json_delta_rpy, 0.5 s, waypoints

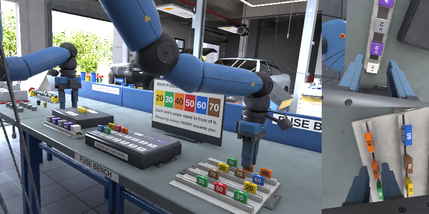R 557 -406 910, 0 0 -100, -100 -3 0, 24. L 365 305 984, 0 0 -100, 100 3 0, 44. Base. Camera -115 -655 1176, 73 66 -18, 68 -73 5

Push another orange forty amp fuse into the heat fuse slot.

{"right": {"position": {"x": 0.3, "y": -0.1, "z": -11.0}, "grip": 0.00}, "left": {"position": {"x": -0.2, "y": 0.1, "z": 0.2}}}
